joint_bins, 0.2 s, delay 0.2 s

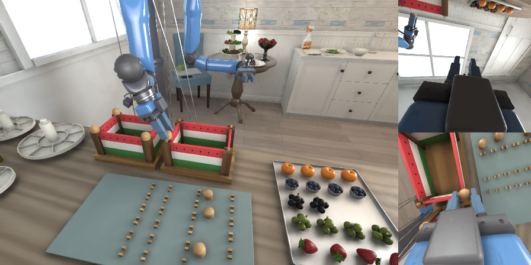R joints 48 1 121 23 -111 -57, 386 -434 179, 37 13 -92, 34 -94 0, 30. L joints 22 -13 101 90 -80 89, 452 130 202, 54 -84 0, 84 54 0, 24. Torso joints 765. Base. Camera 768 -806 539, -46 68 -57, 83 55 -1

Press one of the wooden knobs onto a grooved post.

128 127 129 128 129 127 1 128 128 128 128 128 128 64 128 128 128 128
